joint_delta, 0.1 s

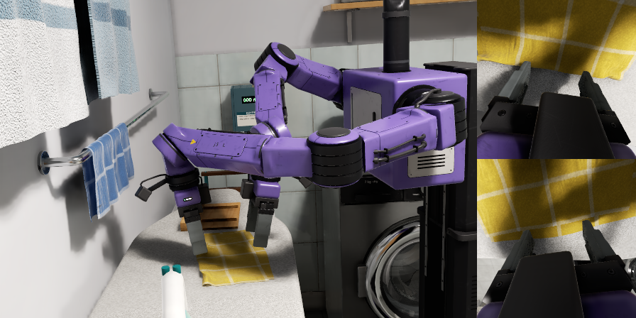R joints 117 -18 61 76 -45 -74 105, 441 168 182, 21 0 -98, 0 -100 0, 80. L joints 84 32 95 75 -49 -120 -96, 567 168 183, -14 0 -99, 0 100 0, 80. Torso joints 733. Base. Camera 620 1264 612, -13 -96 -23, -99 15 -7

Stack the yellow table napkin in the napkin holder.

R488497487502485519489500 L487500498502482517491500
